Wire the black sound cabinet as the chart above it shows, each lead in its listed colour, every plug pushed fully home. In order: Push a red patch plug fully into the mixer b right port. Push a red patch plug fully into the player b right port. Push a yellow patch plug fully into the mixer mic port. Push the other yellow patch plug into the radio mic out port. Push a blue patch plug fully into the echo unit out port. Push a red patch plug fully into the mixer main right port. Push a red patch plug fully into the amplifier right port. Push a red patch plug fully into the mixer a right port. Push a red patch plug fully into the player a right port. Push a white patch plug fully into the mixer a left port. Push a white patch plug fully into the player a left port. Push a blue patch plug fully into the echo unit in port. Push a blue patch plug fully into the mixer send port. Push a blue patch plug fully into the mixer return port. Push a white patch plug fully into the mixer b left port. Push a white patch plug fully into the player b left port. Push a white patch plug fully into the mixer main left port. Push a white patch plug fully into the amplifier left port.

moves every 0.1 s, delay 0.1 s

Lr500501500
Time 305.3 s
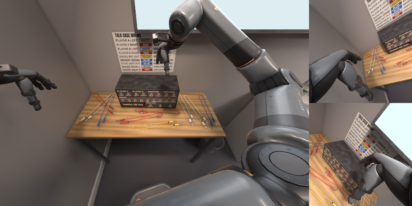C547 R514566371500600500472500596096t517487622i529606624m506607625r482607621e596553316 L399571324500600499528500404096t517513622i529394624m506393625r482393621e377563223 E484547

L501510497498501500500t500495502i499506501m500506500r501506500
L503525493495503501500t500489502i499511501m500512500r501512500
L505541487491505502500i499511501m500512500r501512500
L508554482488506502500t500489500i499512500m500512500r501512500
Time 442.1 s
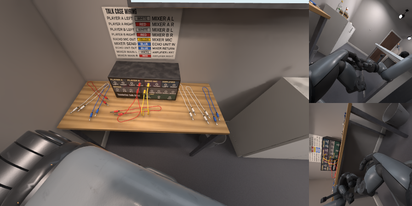C552 R540681227418481554540549578012t518526608i526566609m506544575r487540567e556598158 L525678230545519413411501455012t517474608i526434609m506456575r487460566e416616266 E521552

L488507526479476504500
L479508527480476503500
L470508526480476503500
L458508525481475502500
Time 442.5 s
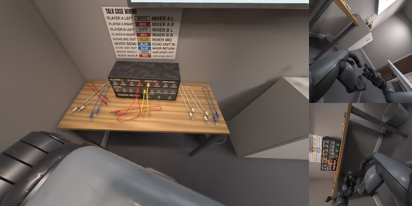C552 R540681227418481554540549578012t518526608i526566609m506544575r487540567e556598158 L520680240569499427428481433012t517474608i526434609m506456575r487460566e412614257 E521552

L449507524482474500500
L441504520484474499500
L436502516486475499500
L438499510490479499500
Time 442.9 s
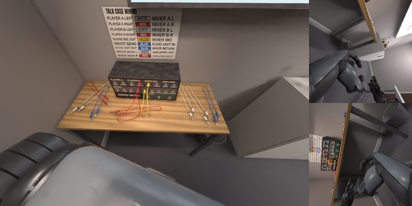C552 R540681227418481554540549578012t518526608i526566609m506544575r487540567e556598158 L498682249590484459456461419012t517474608i526434609m506456575r487460566e405607245 E521552

L446496506493483499500
L457495504496487499500
L468495502498490499500
L481497501499495500500
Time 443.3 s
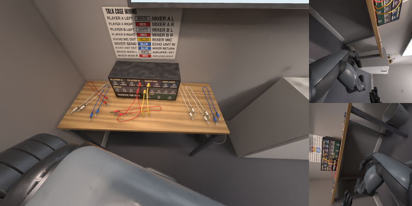C552 R540681227418481554540548578012t518526608i526566609m506544575r487540567e556598158 L478681252597481483475452416012t517474608i526434609m506456575r487460566e399599238 E521552

hold
hold
hold
hold
hold
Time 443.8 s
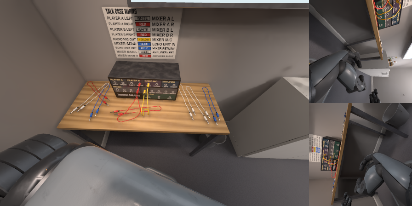C552 R540681227418481554540549578012t518526608i526566609m506544575r487540567e556598158 L475680252597480485478452415012t517474608i526434609m506456575r487460566e398597237 E521552

L501499501500500499500e502501495
L505496504501500497500e505502489
L510493506502500496500e509504483
L512492507503500495500e513504477
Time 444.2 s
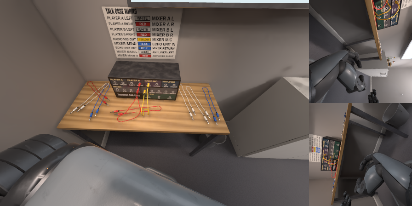C552 R540681227418481554540549578012t518526608i526566609m506544575r487540567e556598158 L476679254596478485476453415012t517474608i526434609m506456575r487460566e399597235 E521552

L509492508503500496500e517504472
L504494506502500498500e520503469
L499498502500500500500e523501467
L494502498498500502500e523499469
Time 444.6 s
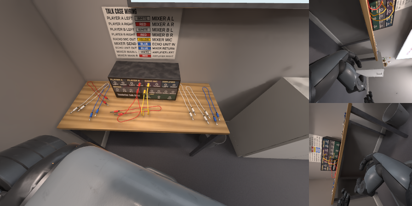C552 R540681227418481554540549578012t518526608i526566609m506544575r487540567e556598158 L479676257595475484474457413012t517474608i526434609m506456575r487460566e408599220 E521552

L490505495497499504500e521497473
L489506493496499505500e518497478
L491505494496500504500e512497485
L495503496498500502500e507498492
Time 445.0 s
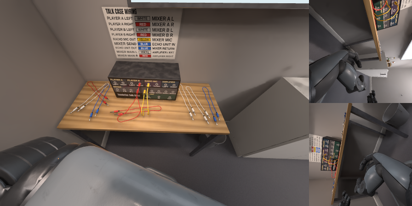C552 R540681227418481554540548578012t518526608i526566609m506544575r487540567e556598158 L474679254597480486478451416012t517474608i526434609m506456575r487460566e416598210 E521552

hold
hold
hold
B500500502
B502500510
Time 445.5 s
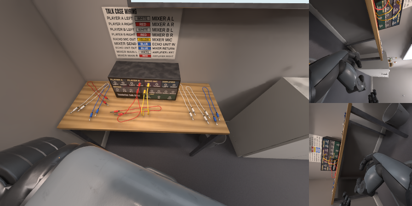C552 R540681227418481554540549578012t518526608i526566609m506544575r487540567e556598158 L474679254597481486478451416012t517474608i526434609m506456575r487460566e417598210 E521552

B505500523
B508500537
L500500501 B511500549
R500500501 B513501559
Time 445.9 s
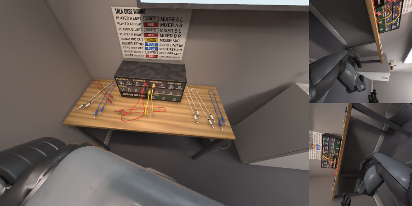C552 R540681227418481554540548578012t518526608i526566609m506544575r487540567e555598156 L474679254597481486478451416012t517474608i526434609m506456575r487460566e416598211 E521552

B515501567
B516501573
B517501575
L500500500 B517501576
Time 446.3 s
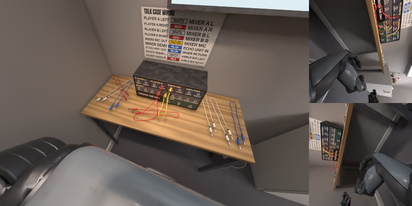C552 R540681227418481554540549578012t518526608i526566609m506544575r487540567e554598155 L474679254597480486478451416012t517474608i526434609m506456575r487460566e416598211 E521552

B517501575
B516501571
B514501565
B512501555
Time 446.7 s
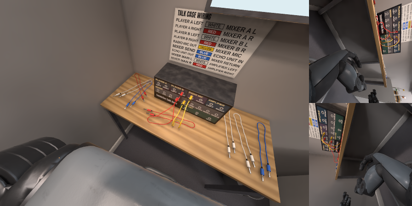C552 R540681227418481554540549578012t518526608i526566609m506544575r487540567e554598156 L474679254597481486478451416012t517474608i526434609m506456575r487460566e416598211 E521552

B510501545
B507501531
B504500519
L500500500
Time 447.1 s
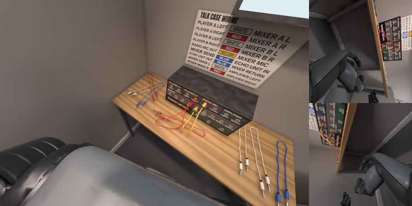C552 R540681227418481554540549578012t518526608i526566609m506544575r487540567e556598157 L474679254597481486478451416012t517474608i526434609m506456575r487460566e416598210 E521552

hold
hold
hold
hold
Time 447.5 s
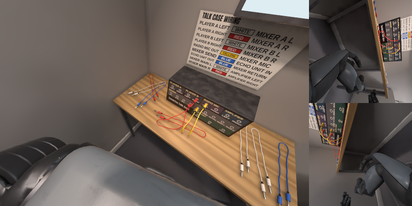C552 R540681227418481554540549578012t518526608i526566609m506544575r487540567e556598158 L474679254597480486478451416012t517474608i526434609m506456575r487460566e417598210 E521552

E496500
E476500
E444500
E412500
